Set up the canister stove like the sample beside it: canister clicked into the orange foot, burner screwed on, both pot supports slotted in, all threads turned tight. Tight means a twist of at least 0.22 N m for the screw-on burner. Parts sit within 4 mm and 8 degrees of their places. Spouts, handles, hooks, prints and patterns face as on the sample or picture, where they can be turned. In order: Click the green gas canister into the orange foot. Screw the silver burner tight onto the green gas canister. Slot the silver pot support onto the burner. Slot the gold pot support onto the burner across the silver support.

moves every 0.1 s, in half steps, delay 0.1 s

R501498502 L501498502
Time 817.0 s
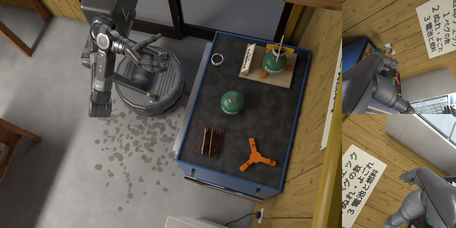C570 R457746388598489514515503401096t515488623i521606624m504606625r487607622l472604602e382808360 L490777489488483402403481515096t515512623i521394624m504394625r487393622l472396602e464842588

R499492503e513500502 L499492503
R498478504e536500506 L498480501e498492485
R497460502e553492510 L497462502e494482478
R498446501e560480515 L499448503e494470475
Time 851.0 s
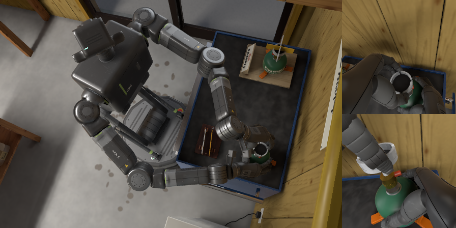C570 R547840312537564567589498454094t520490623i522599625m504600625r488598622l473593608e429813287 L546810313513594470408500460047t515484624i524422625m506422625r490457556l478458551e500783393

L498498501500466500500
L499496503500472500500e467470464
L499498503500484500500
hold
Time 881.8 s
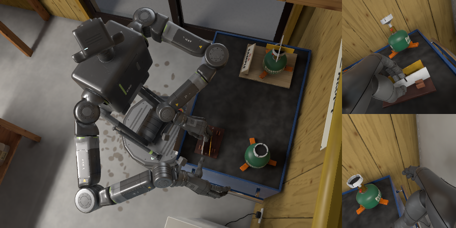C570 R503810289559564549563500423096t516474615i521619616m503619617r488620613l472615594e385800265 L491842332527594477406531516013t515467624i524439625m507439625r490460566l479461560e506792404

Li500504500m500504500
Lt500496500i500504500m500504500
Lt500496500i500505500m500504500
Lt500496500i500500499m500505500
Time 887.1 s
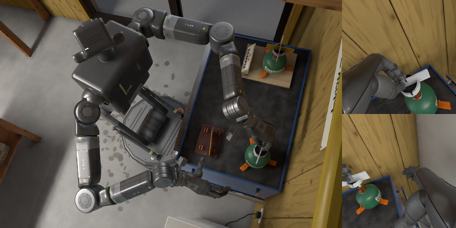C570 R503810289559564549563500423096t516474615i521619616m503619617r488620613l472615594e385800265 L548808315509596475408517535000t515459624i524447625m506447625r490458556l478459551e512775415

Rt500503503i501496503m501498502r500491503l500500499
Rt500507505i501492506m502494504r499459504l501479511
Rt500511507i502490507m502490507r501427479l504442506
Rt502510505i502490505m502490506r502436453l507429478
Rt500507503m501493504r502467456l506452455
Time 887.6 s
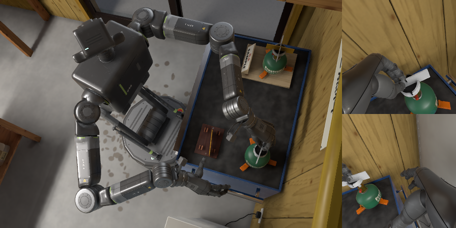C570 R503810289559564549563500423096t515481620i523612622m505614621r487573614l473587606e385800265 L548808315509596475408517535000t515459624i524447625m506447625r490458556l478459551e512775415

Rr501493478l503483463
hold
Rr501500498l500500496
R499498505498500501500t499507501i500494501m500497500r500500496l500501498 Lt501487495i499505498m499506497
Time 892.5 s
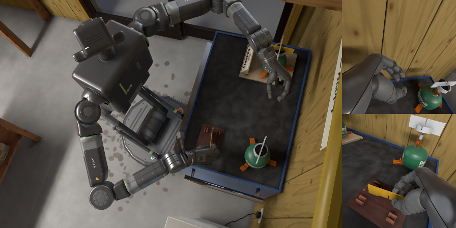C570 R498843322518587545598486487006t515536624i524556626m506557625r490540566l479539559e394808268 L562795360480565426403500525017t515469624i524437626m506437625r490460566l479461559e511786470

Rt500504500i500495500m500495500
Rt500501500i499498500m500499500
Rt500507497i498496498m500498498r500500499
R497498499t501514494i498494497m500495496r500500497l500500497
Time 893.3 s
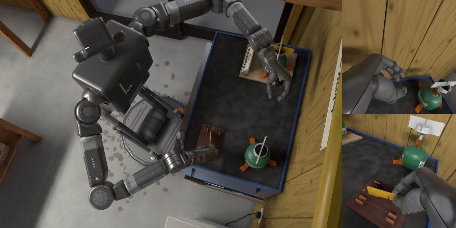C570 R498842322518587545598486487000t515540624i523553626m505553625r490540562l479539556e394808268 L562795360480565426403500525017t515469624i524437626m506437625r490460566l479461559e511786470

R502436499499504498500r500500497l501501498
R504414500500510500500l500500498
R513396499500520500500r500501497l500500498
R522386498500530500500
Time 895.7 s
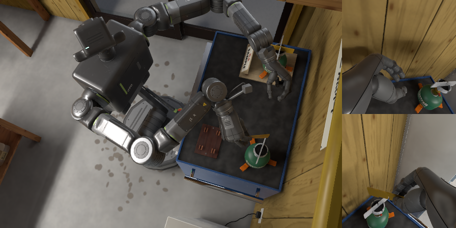C570 R532778316547587488501486401000t515540624i523553626m505553625r489542556l478541551e446760300 L562795361480565426403500525017t515469624i524437626m506437625r490460566l479461559e511786470

R532554495500540500500e543508575
R533554497500540500500e545526583
R528556497500538500500e541536583
R522554498500532500500e533536578
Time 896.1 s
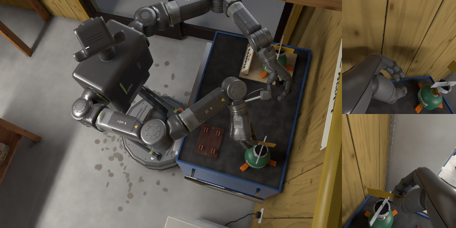C570 R539789315542588476475486404000t515540624i523553626m505553625r489542556l478541551e454760314 L562795361480565426403500525017t515469624i524437626m506437625r490460566l479461559e511786470

R512546497499520498500
R505536497499510498500
R499520498
hold
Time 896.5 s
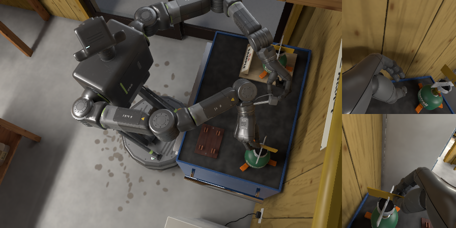C570 R542798315539587471462486408000t515540624i523553626m505553625r489542556l478541551e458766325 L562795361480564426403500525017t515469624i524437626m506437625r490460566l479461559e511786470

hold
hold
hold
hold
R495496496t501514494r500501500
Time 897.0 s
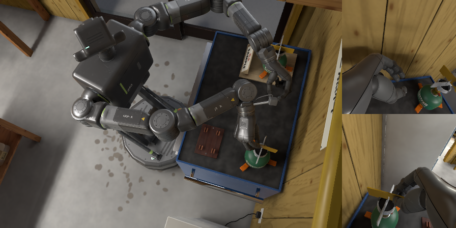C570 R542798315539587471462486408000t515540624i523553626m505553625r489542556l478541551e459767325 L562795361480564426403500525017t515469624i524437626m506437625r490460566l479461559e511786470

hold
hold
hold
R496498500502502499500
R496500498503504493500
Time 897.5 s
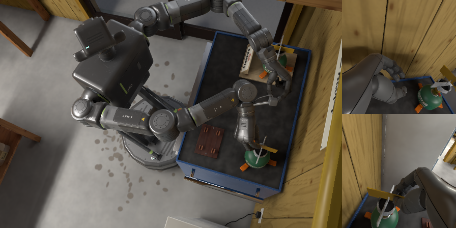C570 R542798314539587471463486408000t514540623i523552625m505553625r490543556l478541551e458767325 L562795361480565426403500525017t515469624i524437626m506437625r490460566l479461559e511786470

R495502496504508491500
R496502493505508490500
R497502495505506492500
R498502497
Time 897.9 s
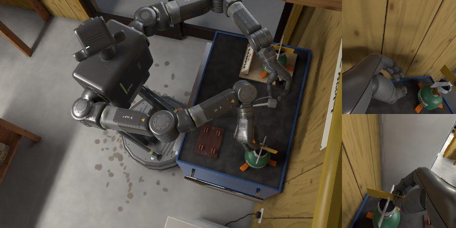C570 R542799314542586471458490410000t514540623i523552625m505553625r490543556l478541551e458767324 L562795361480564426403500525017t515469624i524437626m506437625r490460566l479461559e511786470

R497504499501502497500
R496506500
R496508500
R495510499
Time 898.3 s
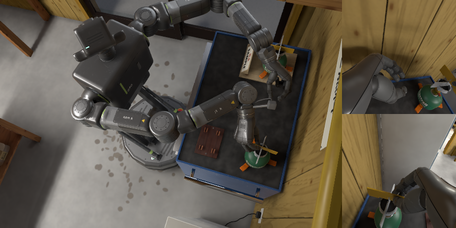C570 R542800314543586472456492410000t514540623i523552625m505553625r490543556l478541551e458768324 L562795361480564426403500525017t515469624i524437626m506437625r490460566l479461559e511786470

R496510498
R496508498
R496508500
R496508500
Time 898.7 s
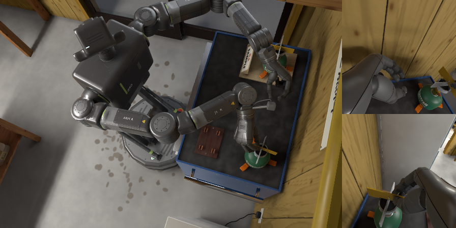C570 R542802314543586472456492410000t514540623i523552625m505553625r490543556l478541551e459770323 L562795361480565426403500525017t515469624i524437626m506437625r490460566l479461559e511786470

R495510499
R496510498
R496510500
R496508500
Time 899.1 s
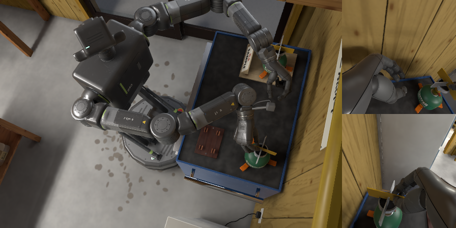C570 R542805314543586472456492410000t514540623i523552625m505553625r490543556l478541551e459771323 L562795361480564426403500525017t515469624i524437626m506437625r490460566l479461559e511786470

R496508500
R496508498
R496508498
R495508499
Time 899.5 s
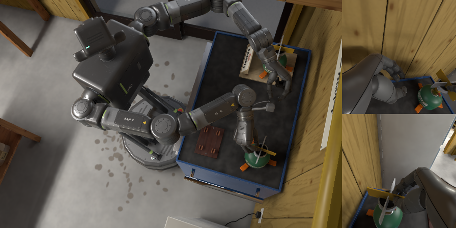C570 R542807314543586472457492410000t514540623i523552625m505553625r490543556l478541551e459772323 L562795361480564426403500525017t515469624i524437626m506437625r490460566l479461559e511786470

R495506499
Rt502514495i498491496m500494498
R497502499
hold
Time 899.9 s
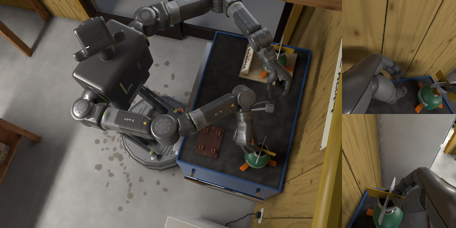C570 R542808314543585471456492410000t514539623i523552625m505552624r490543556l478541551e459773322 L562795361480564426403500525017t515469624i524437626m506437625r490460566l479461559e511786470

hold
Rt501512496i499494497m500496498
R497500499t500504499i500498499m500499499
Rt500499500i500501500m500501500
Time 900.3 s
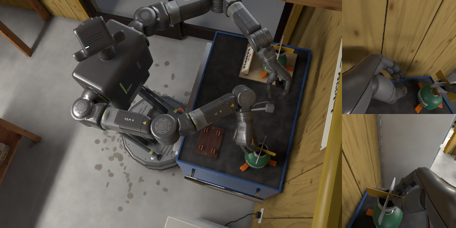C570 R542808314543586471456492410000t514539624i523552625m506552624r490543556l478541551e459773322 L562795361480564426403500525017t515469624i524437626m506437625r490460566l479461559e511786470

R497496499t500499500m500501500
R495476499t500498500i499502500m500502501
R488452500t500498500i500502500m500503501
R464432503t500495500i500507500m500507500r500499501l500499501e487458475
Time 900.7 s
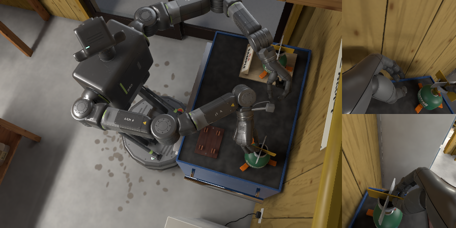C570 R542806314543586472456492410003t514536624i523554625m506554625r490543556l478541551e459772323 L562795360480564426403500525017t515469624i524437626m506437625r490460566l479461559e511786470

R438426505t501495500i501508500m500508500r500498504l501498503e475448450
R415434507r500499503l501498505e463432438
R405448508i500504500r500499506l500500504e454418443
R407460509i500502500r500499505l500500502e450414455
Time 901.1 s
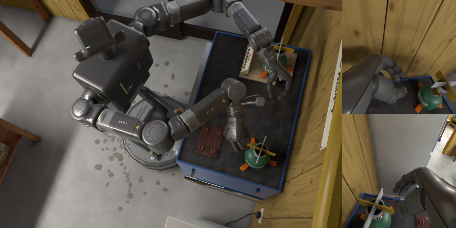C570 R530793315544585472457492410016t515531624i524562625m506562625r490541560l479539555e454763314 L562795361480564426403500525017t515469624i524437626m506437625r490460566l479461559e511786470

R418466507r500499505l500500502e454424470
R439476504m501501500r500500502e465446481
R457482502t500499500r500500502l501500502e477466488
R478492502e488482496
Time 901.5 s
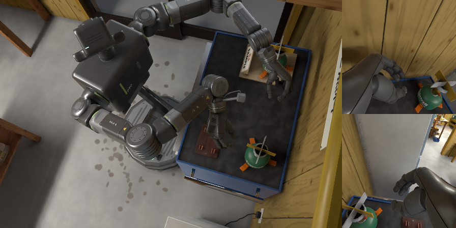C570 R516787316544585471457492410017t515531624i523563625m506563625r490540565l478539557e445748306 L562795361480564426403500525017t515469624i524437626m506437625r490460566l479461559e511786470

R488496500l500500502
Rl500500501
hold
R497498499
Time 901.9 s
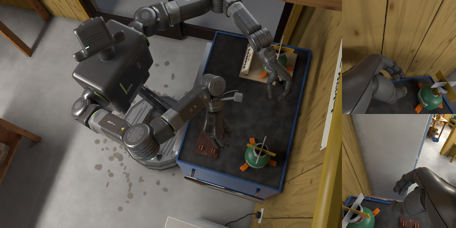C570 R514787316543586472457492410018t515530624i523563625m507563625r490540566l478539559e443746306 L562795361480564426403500525017t515469624i524437626m506437625r490460566l479461559e511786470

hold
hold
hold
hold
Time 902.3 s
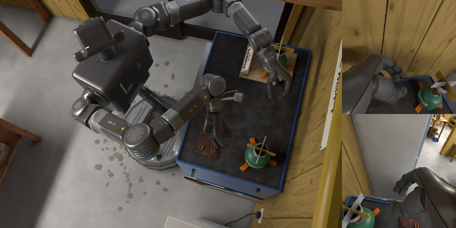C570 R514787316543586472456492410018t515530624i523563625m507563625r490540566l478539559e443746306 L562795361480564426403500525017t515469624i524437626m506437625r490460566l479461559e511786470

hold
hold
hold
hold
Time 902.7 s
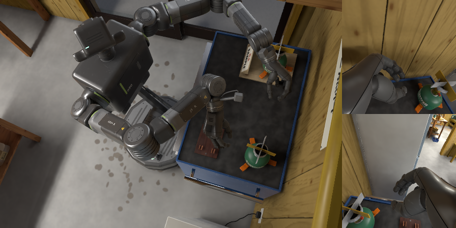C570 R514787316543586472456492410018t515530624i523563625m507563625r490540566l478539559e443746306 L562795361480564426403500525017t515469624i524437626m506437625r490460566l479461559e511786470

done
